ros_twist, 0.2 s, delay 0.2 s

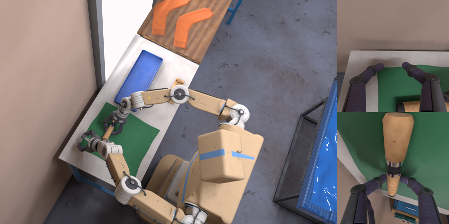R 576 -13 22, 20 50 -84, -97 -2 -24, 25, tips 0 -20 145, 0 21 146. L 665 106 62, 67 -10 -74, 1 -99 14, 40, tips 0 29 146, 0 -28 147. Base. Camera 282 463 1771, 3 -39 -92, -89 -44 15

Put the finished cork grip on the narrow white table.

right_twist: {linear: {x: 0.000, y: 0.000, z: 0.000}, angular: {x: 0.00, y: 0.00, z: 0.00}}
right_gripper: {position: 0.029}
right_thumb: {thumb_x: 0.000, thumb_y: -0.034, thumb_z: 0.006}
right_index: {index_x: 0.000, index_y: 0.046, index_z: 0.008}
left_twist: {linear: {x: 0.000, y: 0.000, z: 0.000}, angular: {x: 0.00, y: 0.00, z: 0.00}}
left_gripper: {position: 0.040}
left_thumb: {thumb_x: 0.000, thumb_y: 0.000, thumb_z: 0.000}
left_index: {index_x: 0.000, index_y: 0.000, index_z: 0.000}
cmd_vel: {linear: {x: 0.000, y: 0.000}, angular: {z: 0.00}}
